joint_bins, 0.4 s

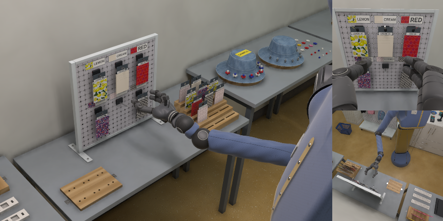R joints -5 33 -1 102 28 -21 119, 809 -656 1065, 89 -46 -1, -46 -89 -5, 84, tips 0 -54 177, 15 53 179, -15 53 178. Torso joints 914. Base. Camera 221 834 2076, 26 -79 -56, -94 -34 5

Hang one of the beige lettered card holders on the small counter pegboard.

97 136 145 125 124 149 153 142 128 128 128 128 128 128 128 128 128 129 128 128 128
